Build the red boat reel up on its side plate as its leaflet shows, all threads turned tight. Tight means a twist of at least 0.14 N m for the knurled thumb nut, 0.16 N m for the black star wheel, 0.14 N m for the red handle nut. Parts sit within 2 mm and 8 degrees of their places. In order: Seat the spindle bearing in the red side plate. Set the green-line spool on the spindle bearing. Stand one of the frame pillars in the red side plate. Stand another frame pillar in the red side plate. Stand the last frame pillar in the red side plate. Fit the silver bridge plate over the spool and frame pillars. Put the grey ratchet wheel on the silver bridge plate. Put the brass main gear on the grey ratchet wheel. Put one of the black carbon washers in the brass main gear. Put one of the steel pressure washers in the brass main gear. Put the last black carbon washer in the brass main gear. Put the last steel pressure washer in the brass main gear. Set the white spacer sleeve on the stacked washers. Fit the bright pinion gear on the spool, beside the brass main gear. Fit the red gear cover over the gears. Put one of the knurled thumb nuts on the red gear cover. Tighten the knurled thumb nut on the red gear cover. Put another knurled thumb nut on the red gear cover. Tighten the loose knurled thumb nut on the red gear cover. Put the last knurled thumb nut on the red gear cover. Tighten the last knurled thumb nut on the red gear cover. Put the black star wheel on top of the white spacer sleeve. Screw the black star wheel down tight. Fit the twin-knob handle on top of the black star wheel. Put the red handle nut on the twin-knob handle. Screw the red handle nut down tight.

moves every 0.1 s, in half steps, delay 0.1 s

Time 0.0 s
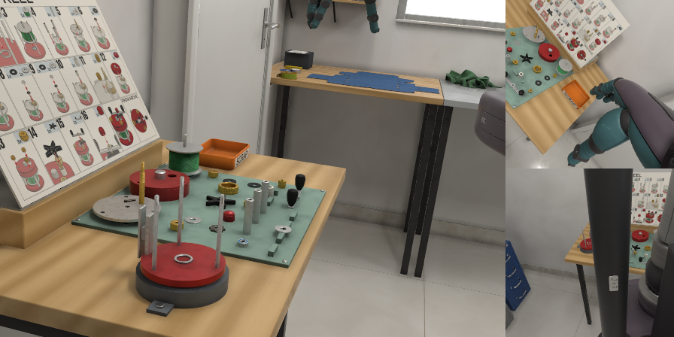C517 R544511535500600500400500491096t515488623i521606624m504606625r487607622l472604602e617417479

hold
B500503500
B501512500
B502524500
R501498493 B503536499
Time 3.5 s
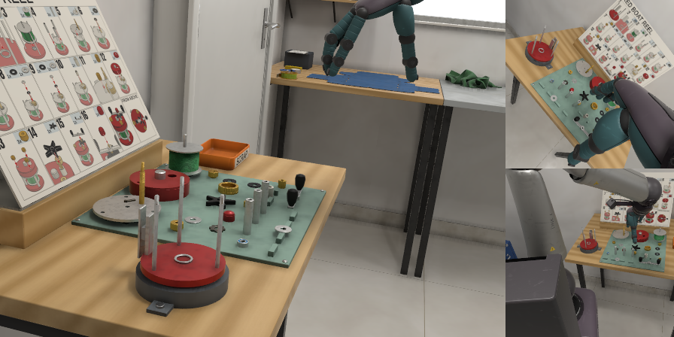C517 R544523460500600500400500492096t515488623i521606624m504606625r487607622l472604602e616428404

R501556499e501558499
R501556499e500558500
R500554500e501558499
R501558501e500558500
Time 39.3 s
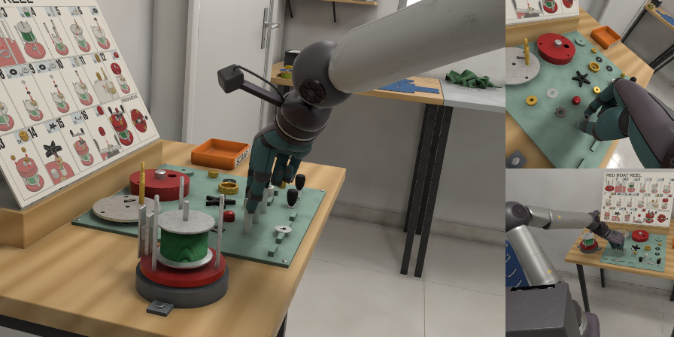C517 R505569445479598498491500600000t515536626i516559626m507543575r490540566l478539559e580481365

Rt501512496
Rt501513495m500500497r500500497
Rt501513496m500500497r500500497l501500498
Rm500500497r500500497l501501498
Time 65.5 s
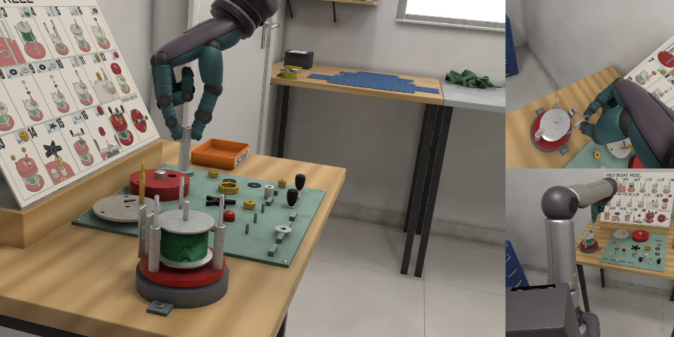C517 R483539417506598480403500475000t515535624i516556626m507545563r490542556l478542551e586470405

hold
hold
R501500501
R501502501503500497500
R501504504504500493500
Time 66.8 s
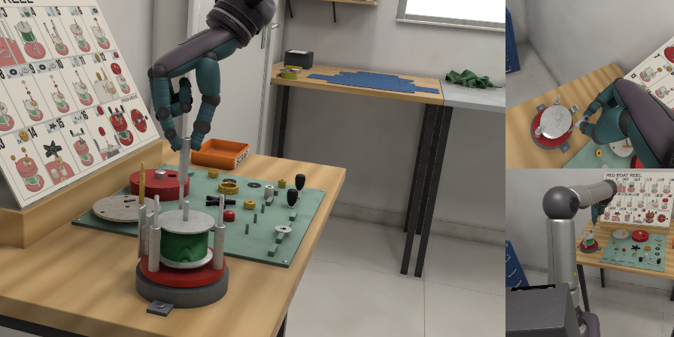C517 R483542418508598481403503474000t515535624i516556626m507545563r490542556l478542551e584471405

hold
hold
hold
R503512500e496500493
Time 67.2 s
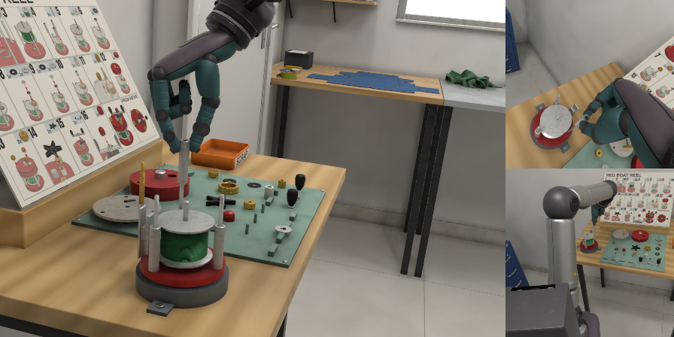C517 R483543418508598481403503474000t516536624i517557626m507545563r490542556l478542551e584471405

R503526500
R503542500
R503554500
R501562501
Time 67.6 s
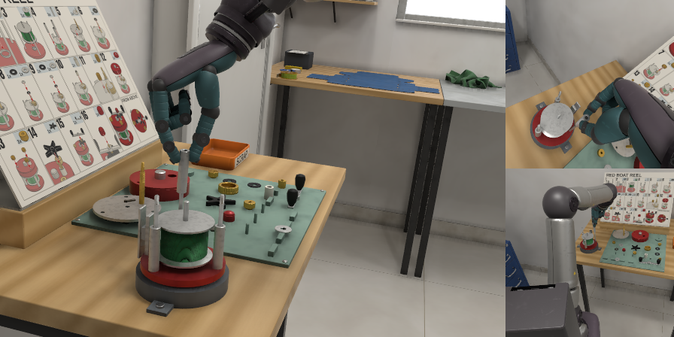C517 R483547418508598481403503474000t516536624i517557626m507545563r490543556l478542551e583471405

R503568500
R503564500t501510497i501488496
R503558500
R503546500
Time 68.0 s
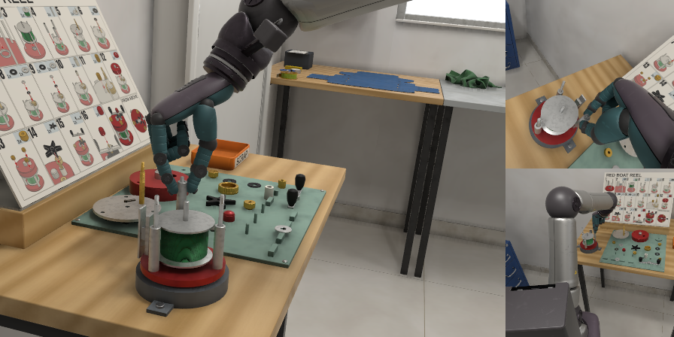C517 R483557418508598481403503474000t516536624i516558626m507545563r490543556l478542551e580473406

R503536500t501507498i502490497
Rt501502499i501497499
R503510500t500499500i500501500
Rt500497500i499503500
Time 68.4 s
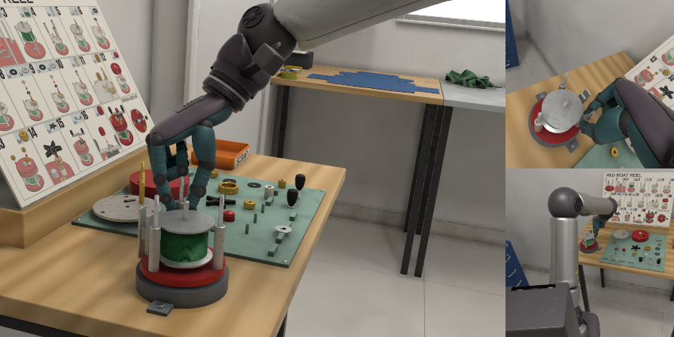C517 R483562418508598481403503474001t516536624i516558626m507545562r490543556l478542551e578474407

Rt500495500i499505500
hold
Rt500498500m500500501r500500501l500500501
Rt500499500m500499505r500500503l500499504
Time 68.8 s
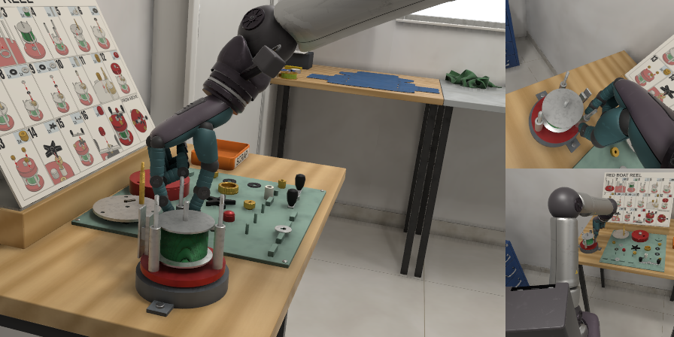C517 R483563418508598481403503474008t516531624i515563626m507545562r490543556l478542551e578474407

Rt499499500m500499504r500499503l500499503
Rm499499508r500498507l501498505
Rm499500505l500500503
Rr500500504l500500503
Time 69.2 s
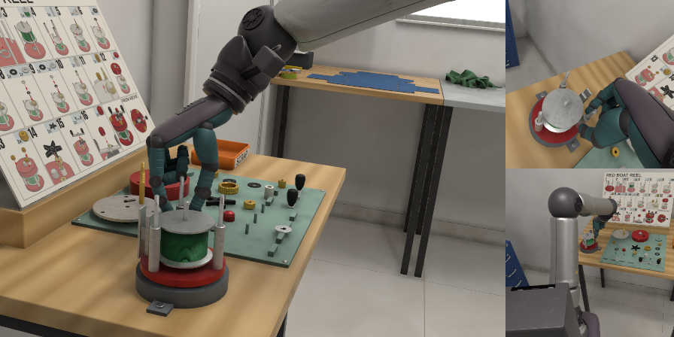C517 R483563418508598481403503474008t515530624i515564626m506543569r490541562l478540556e578474407

Rm500500502r500500502l500500502
Rm500500502r500500502
Rm500500502
R500496500t500494500i500505499m500500502l501500501
R500476503501500501500t500482500i500517499m500500502
R496454507507496501500t500471501i500528500
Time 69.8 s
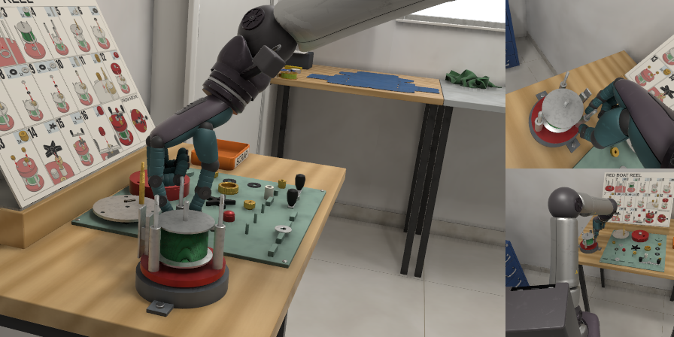C517 R483563418508598481403503474010t515529624i515565626m506543573r490540566l478540558e578474407

R486444520516490504500t500470500i500529500l500499501
R474448534527482504500i500520500
R464462547534476506500
R459476552540472509500t500497500
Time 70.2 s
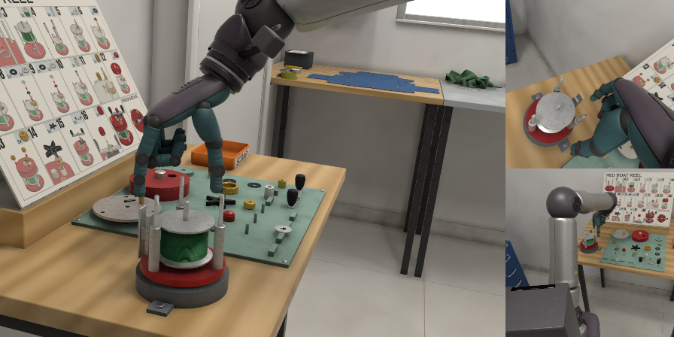C517 R481556420507599488405504470058t515497625i515597626m506543574r490540566l478539560e579473406

R459486555542470511500
R457494556542468514500
R459498558541468516500
R459504558541468516500
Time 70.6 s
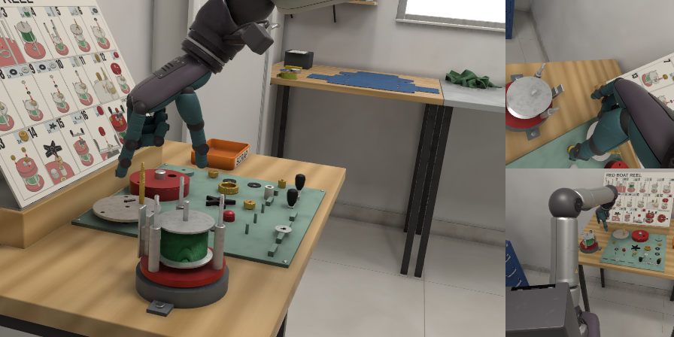C517 R474553429503599510410507457062t515494624i515600626m506543574r490540566l478539560e575476406

R460506559541470519500
R460506556540470520500
R462508558538470521500
R462508558538470521500
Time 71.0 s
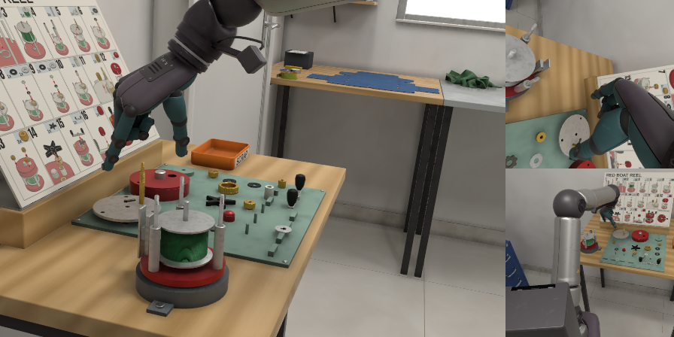C517 R467554439491595531418510444062t515494625i515600626m506543574r490540566l478539560e572478408

R464510555535472521500e487512521
R469510548531474520500e490512521
R476508538523480517500
R483508528517486514500
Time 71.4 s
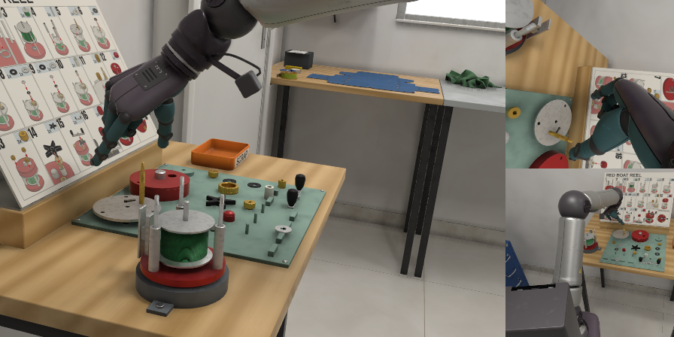C517 R461555448475585545426513434062t515494625i515600626m506543574r490540566l478539560e570480412

R490504518511492509500
R497502508
hold
hold
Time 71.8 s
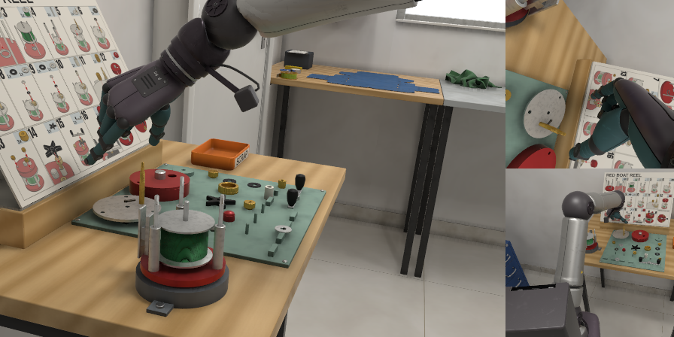C517 R458556452467580550429514431062t515494625i515600626m506543574r490540566l478539560e569481414

hold
hold
R501520499
R501542499
R501566499
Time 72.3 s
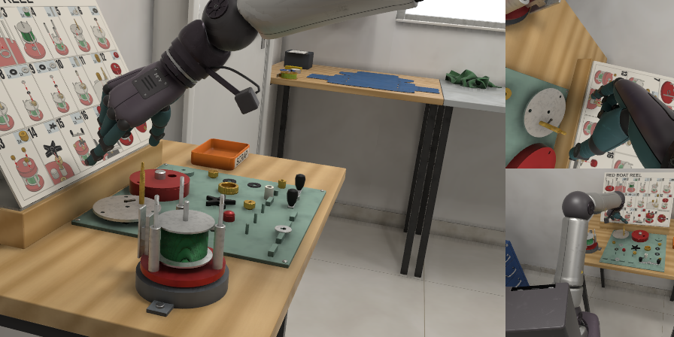C517 R458557452467580550429514431062t515494625i515600626m506543574r490540566l478539560e570481414

R500578500
R501582499
R501578499499498501500
R503564500
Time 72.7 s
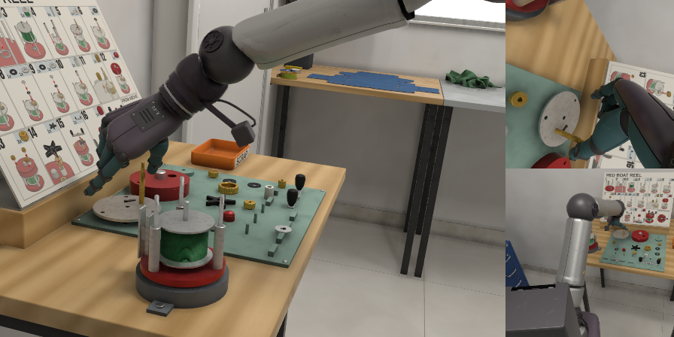C517 R458569452467580550429514431062t515494625i515600626m506543574r490540566l478539560e567483417

R503548500
R503530500500500500500
hold
hold
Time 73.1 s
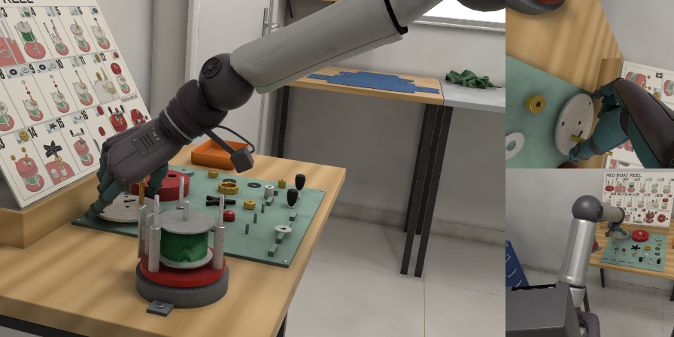C517 R458577452466580550430514430062t515494625i515600626m506543574r490540566l478539560e565486421

Rt500505500i500497500
Rt500511500i500491500
Rt500511500i500491500
Rt500499500i500499500
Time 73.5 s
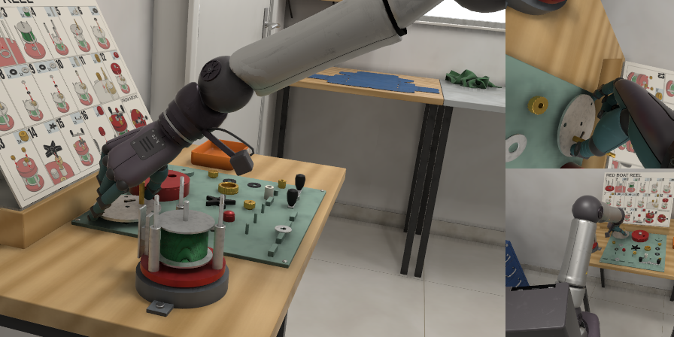C517 R458577452467580550430514430052t515501625i515593626m506543574r490540566l478539560e565486421

Rt500503501i500497501m500500499r500500499l501500499
Rt500509501i500491501m500500497r500500497l501500497
Rt500514500i500487501
Rm500500497r500500497l501500497
Rt500513500i501488501m500500497r500500497l501501497
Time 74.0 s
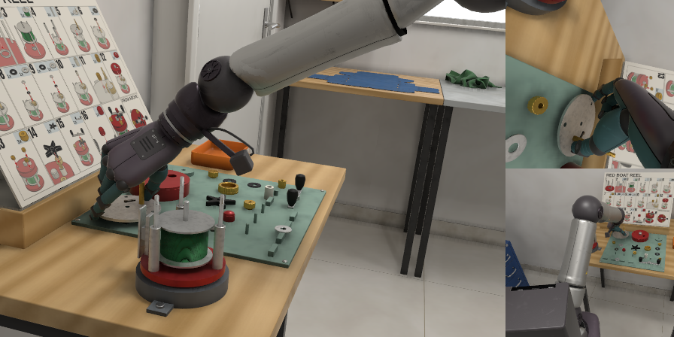C517 R458577452467580550430514430050t515503625i515592626m506543572r490540563l479539557e565486421

Rt500513500i501487500m500500497
Rm500500497r500500497l500500498
Rm500500497r500500497l500500498
hold
Rm500500497r500501497l500501498
hold
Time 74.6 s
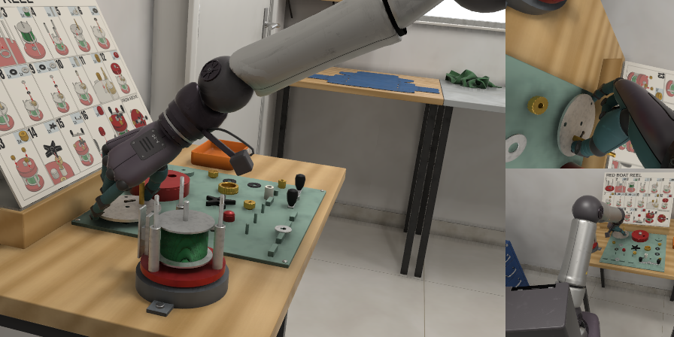C517 R458577452467580550430514430050t516503625i515592626m506544566r490540558l479540553e565486421

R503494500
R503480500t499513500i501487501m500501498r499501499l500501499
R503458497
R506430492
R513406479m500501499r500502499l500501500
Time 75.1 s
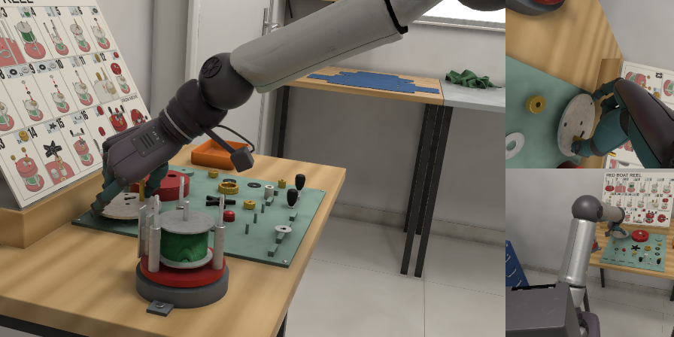C517 R458575452467580550430514430050t515503625i516592626m506544563r490542556l478541551e565486420

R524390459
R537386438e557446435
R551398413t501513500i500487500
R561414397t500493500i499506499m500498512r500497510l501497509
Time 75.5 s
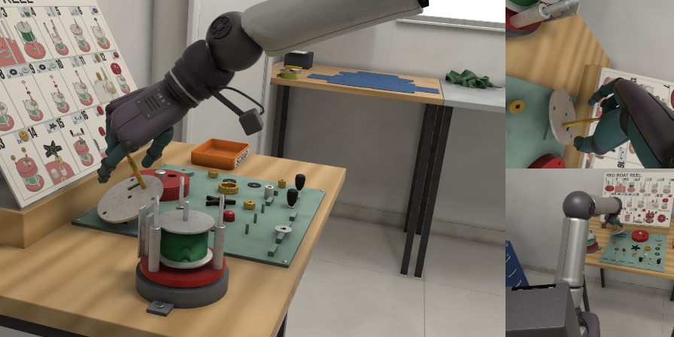C517 R461560447466580550430514430035t515513625i516581627m506545563r490543556l478542551e572479414

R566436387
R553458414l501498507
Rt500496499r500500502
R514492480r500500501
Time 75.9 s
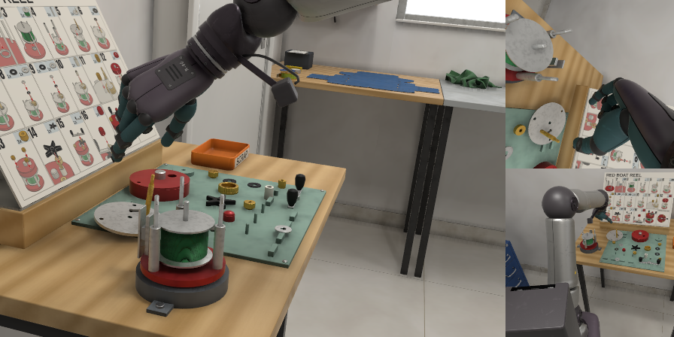C517 R469549431466580550430514430042t515508625i515586626m506543574r490540565l479539559e584471403

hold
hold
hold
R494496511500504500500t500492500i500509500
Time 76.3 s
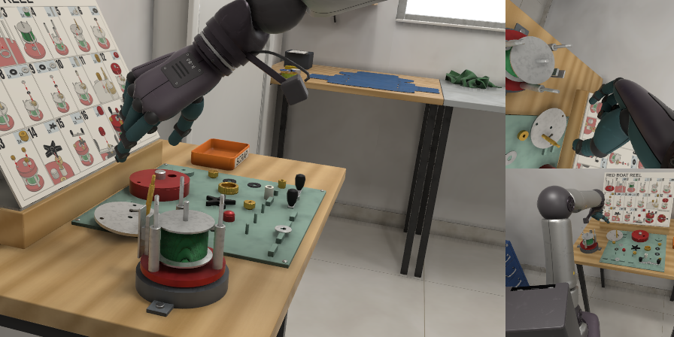C517 R471548428467580550430514430044t515506624i515587626m506543574r490540566l479539560e585470402

R484496524500508500500t500488500i500513500
R469508542500516500500
R459524555500520500500
R456536561500524500500
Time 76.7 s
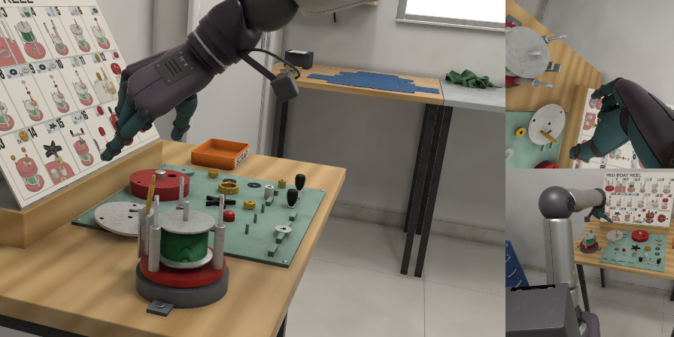C517 R468548432469580551426514434062t515495624i515600626m506543574r490540566l479539560e583471402

R457538559500522500500
R466534548501518501500
R476528535501512501500
R487518521501508501500
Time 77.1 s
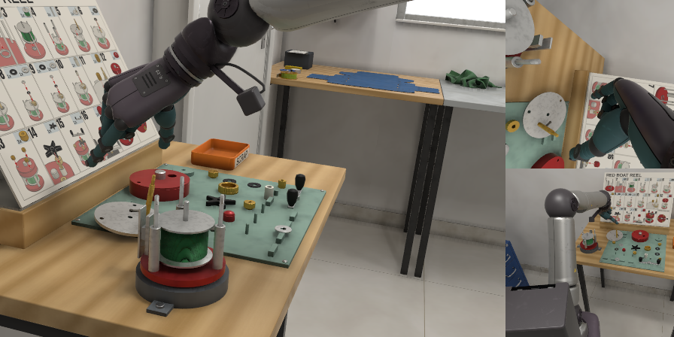C517 R462554441475580554419514443063t515494624i515600626m506543574r490540566l479539560e574476403

hold
hold
hold
hold
R501520501
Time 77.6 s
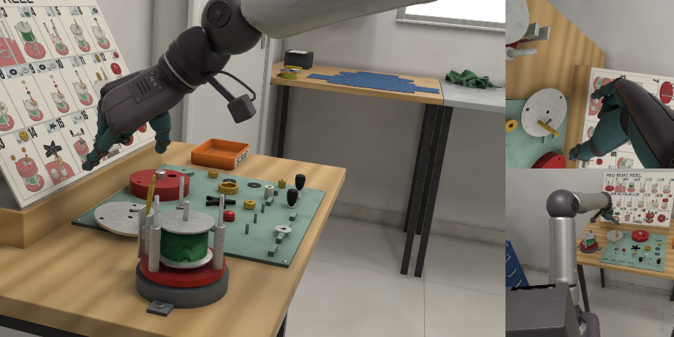C517 R461556442476580555418514445063t515494624i515600626m506543574r490540566l479539560e571478403

R501542501
R501568501497498500500
R503580500
R503584500
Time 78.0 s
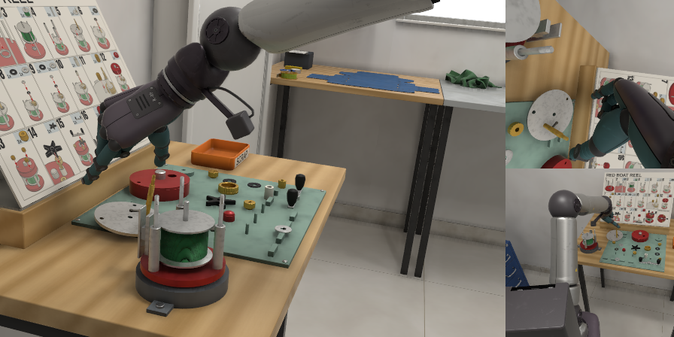C517 R461562442476580555418514444063t515494624i515600626m506543574r490540566l479539560e570479404

R503578500
R503566500
R503548500
R503530500
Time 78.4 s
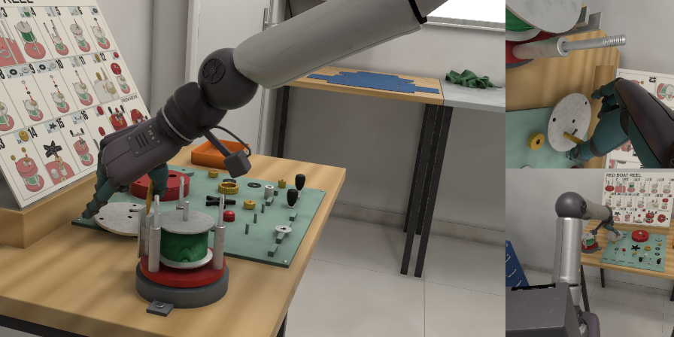C517 R461574442476580554418514444063t515494624i515600626m506543574r490540566l479539560e566482408

hold
hold
R501500501t500507500i500497500
R501500501t500512500i500490500
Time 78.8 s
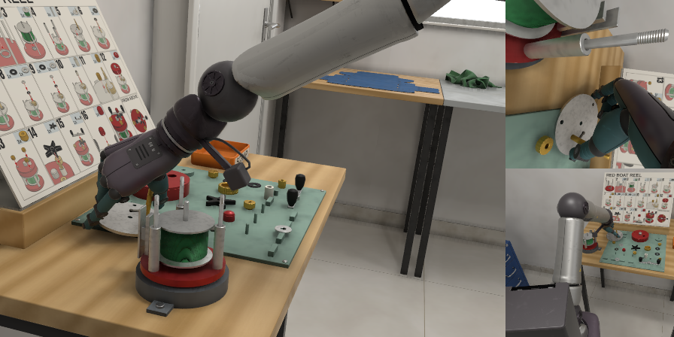C517 R461577442476580554418514444062t515494624i515600626m506543574r490540566l479539560e565483409

Ri500490499
Rt500501500i500494500
Rt500505501i500498501m500500499r500500499l500500499
Rt500511501i500493502m500500497r500500497l500500497
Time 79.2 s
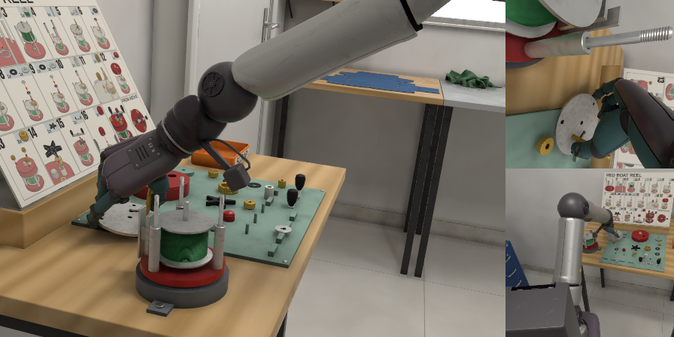C517 R461577443476580554418514444053t515501624i515593625m506543574r490540566l479539560e565483410

Rt500517501i500489502
Rt500514500i500487501m500500497r500500497
Rt501514500i501485501m500500497r500500497l501501497
Rm500500497
Rt500513500m500500497r500500497
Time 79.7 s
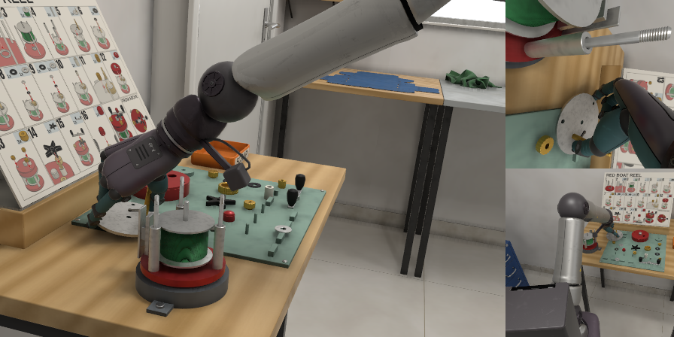C517 R461577443476580554418514444050t515504625i515594626m506543570r490540561l479540555e565483410

Rt500514500m500500497r500501497l500500498
hold
Rm500500497r500501497l500500498
hold
R503496500
R503482500m500501498r500501499l500501499
R501462499500498500500
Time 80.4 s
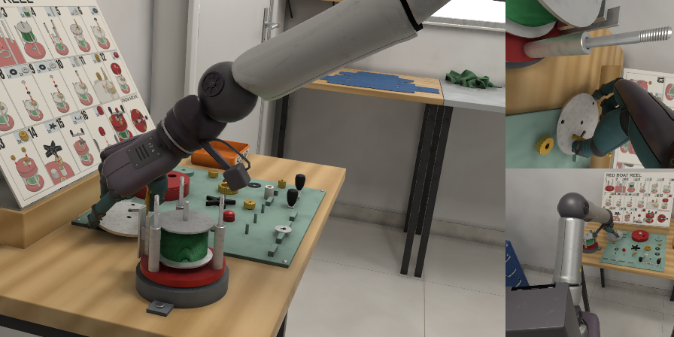C517 R461577443476580554418513444050t515504625i515594626m506543565r490541557l479540552e565483410

R504434496
R506412492m500501499r499501499l500501499e530474468
R514392480500498500500e541466459
R523382466500496500500e553460456
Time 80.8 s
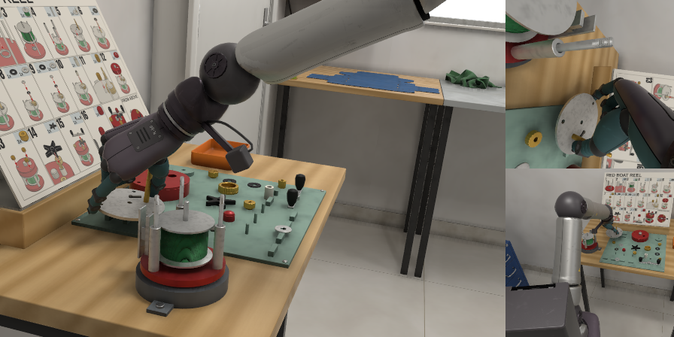C517 R461570442475580554419513443050t515504625i516594626m506545563r490542556l478541551e568481407

R537384446500494500500e567456456
R550398428500490500500
R564422408500488500500
R573446397500486500500
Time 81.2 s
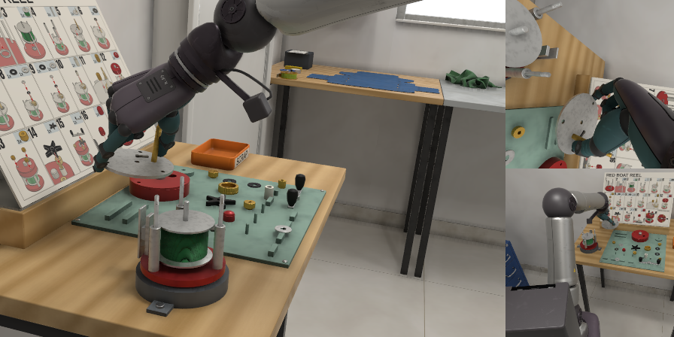C517 R465553435474580553421513441051t515504625i516593626m506545563r490543556l478542551e577474401

R575470389500486500500
R575484389500486500500
R570496397500486500500
R563502410499488499500
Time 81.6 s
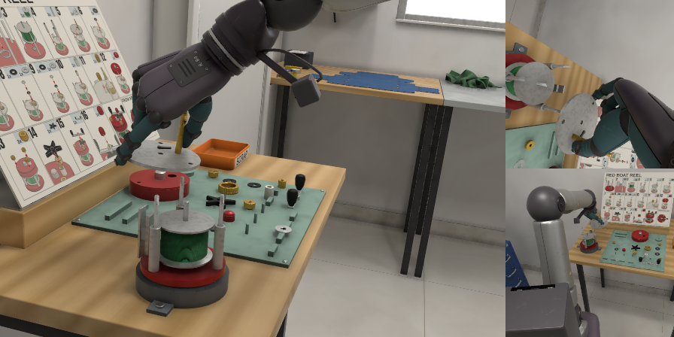C517 R476546419469580551425513435051t515504625i516593626m506545563r490543556l478542551e591468396

R548508432499490499500
R534512452
R521510473
hold
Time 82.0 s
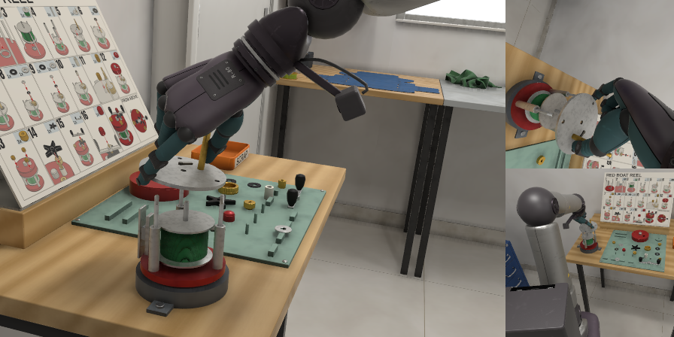C517 R484547406467580549429513431051t515504625i516593626m506545563r490543556l478542551e599465395

Rt502514500i500486501r500501500
hold
hold
hold
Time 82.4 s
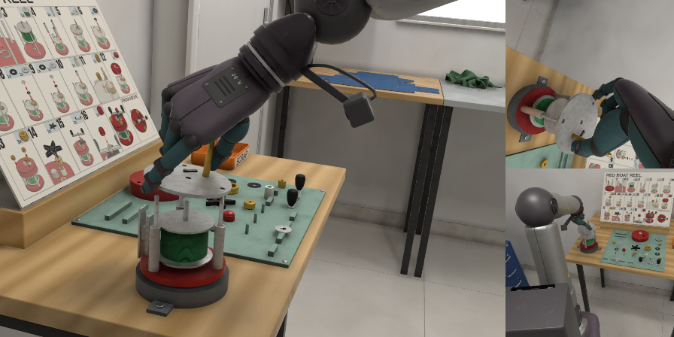C517 R485548405467581549429513431051t516504625i515594626m506545563r490543556l478542551e600465394

R501500501501498496500t499514500
R499502501500498492500
R499504501500496486500
R499504501499496484500
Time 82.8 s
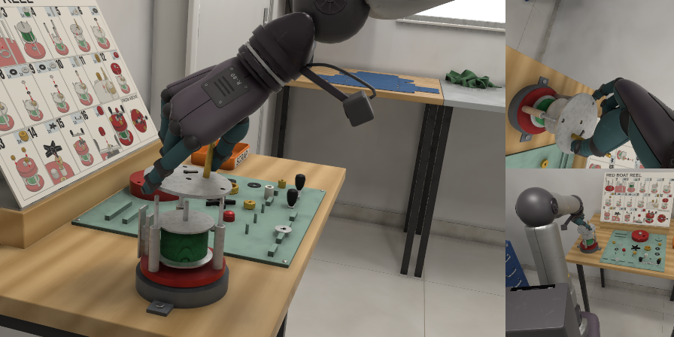C517 R485548404468581549430515430051t516504625i515594626m506545563r490543556l478542551e599465394

R500504503499496484500
R500504503500498486500
R500506503
R501510501500498494500
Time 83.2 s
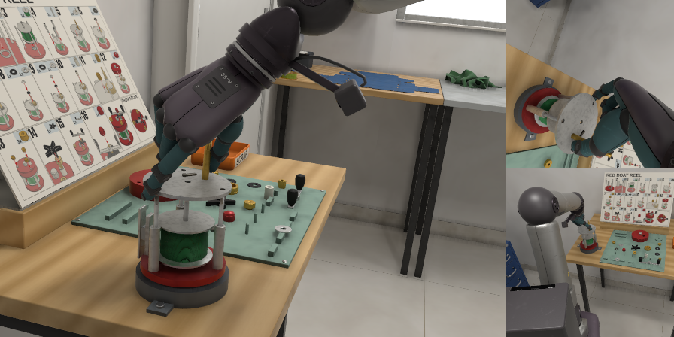C517 R485549405474584548433520429051t516504625i515594626m506545563r490543556l478542551e596466394

R501512501
R501512501
R501512501
R501512501
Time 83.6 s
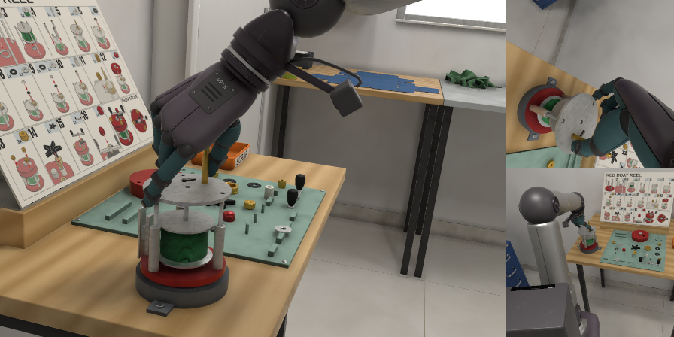C517 R485551405475584548434522428051t516504625i515594626m506545563r490543556l478542551e595467394

R503514500
R503514500
R503514500
R501512501t499513500i501485501
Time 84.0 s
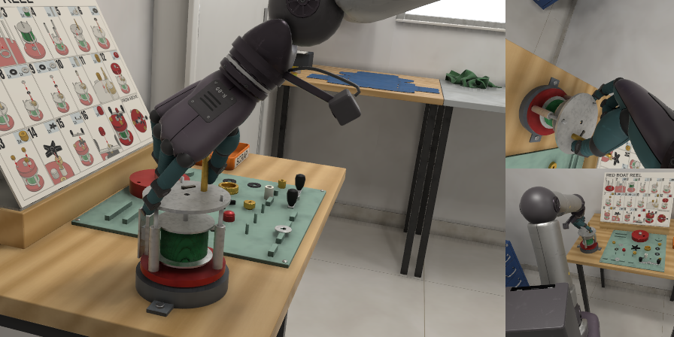C517 R485553405475584548434522428051t516504625i515594626m506545563r490543556l478542551e594467394

R501512501
R501512501
R501514501
R501514501
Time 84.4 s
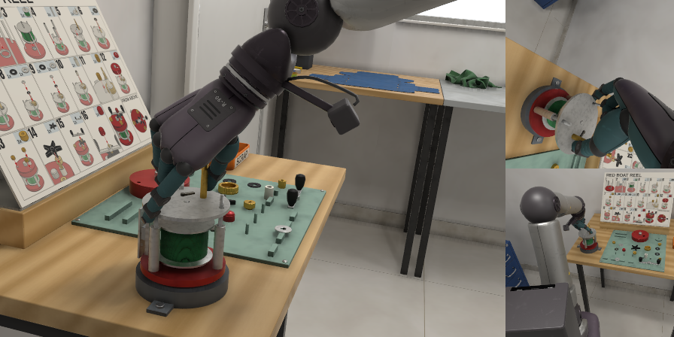C517 R485555405475584548434522428051t515504625i516593626m506545563r490543556l478542551e593467394

R501514501
R501512501
R503512500
R503512500t500510500i500489501
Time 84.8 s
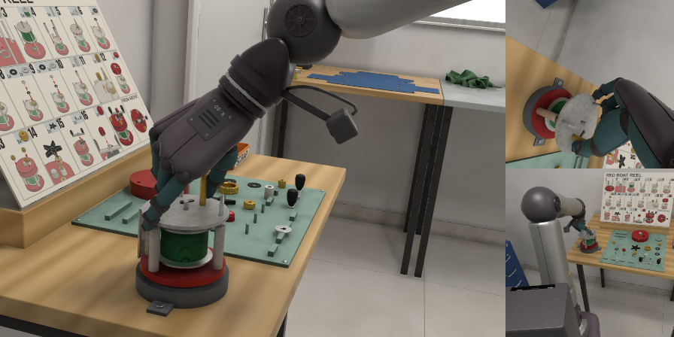C517 R484558405475584548434521428051t515504625i516593626m506545563r490543556l478542551e592468394

Rt500503500i500496500
R501506501t500499500i500501500
Rt500497500i500503500
Rt500497500i500503500
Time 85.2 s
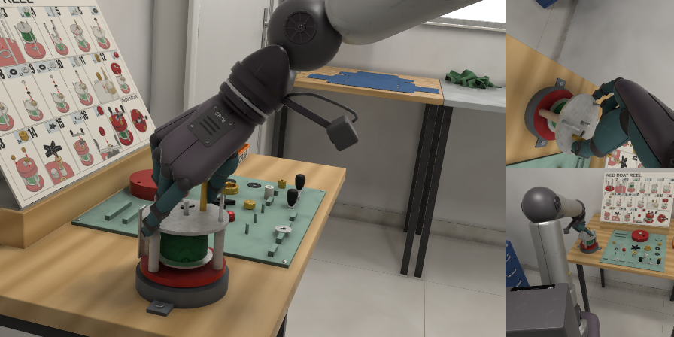C517 R485559405475584548434521428052t515503624i515594626m506545562r490543556l478542551e591468394

R501498501
Ri500499500
Ri500498500
hold
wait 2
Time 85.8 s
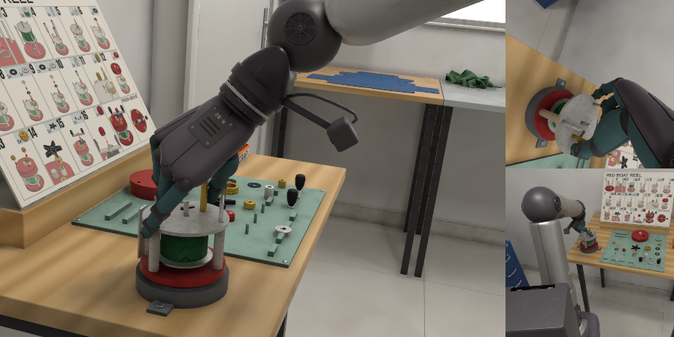C517 R485559404475584548434521428056t515500624i515595626m506545562r490543556l478542551e591468394

Rm500501501
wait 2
R501480501
R501460501m500500501
R501436501
R504424501t500499500
